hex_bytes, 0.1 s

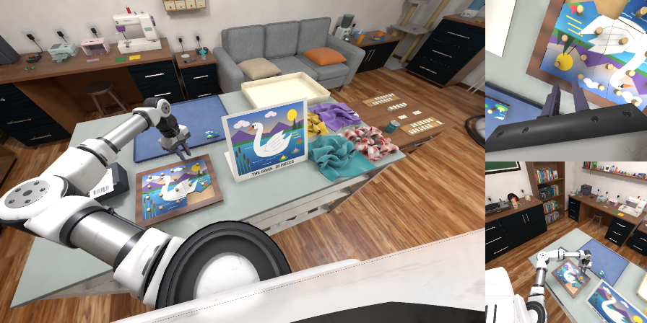R -247 543 441, 16 98 -11, -53 -1 -85, 23. Base. Camera 613, 0 80 60, 100 0 0

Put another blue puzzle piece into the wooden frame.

7E86AE80083D7AF63EC9B800800800
